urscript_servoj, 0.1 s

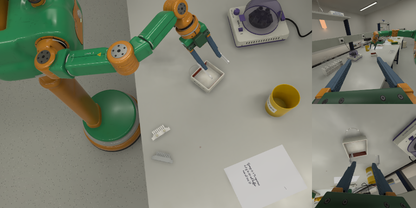R joints 100 17 -96 62 -114 86 -72, 546 -171 112, 45 -32 -83, 83 50 25, 49. L joints 73 120 -82 81 6 90 -98, 272 348 255, 62 -78 -7, -78 -62 -4, 80. Torso joints 799. Camera 382 -607 914, -4 36 -93, 99 -12 -9
servoj([1.7436, 0.2959, -1.6697, 1.0783, -1.9819, 1.5062, -1.2543]) # right
rq_move(98) # right
servoj([1.2663, 2.0966, -1.4247, 1.4185, 0.0988, 1.5688, -1.7102]) # left
rq_move(0) # left
set_torso([0.799])

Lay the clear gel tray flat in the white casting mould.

servoj([1.7380, 0.3331, -1.6895, 1.1186, -1.9579, 1.5190, -1.3867]) # right
rq_move(92) # right
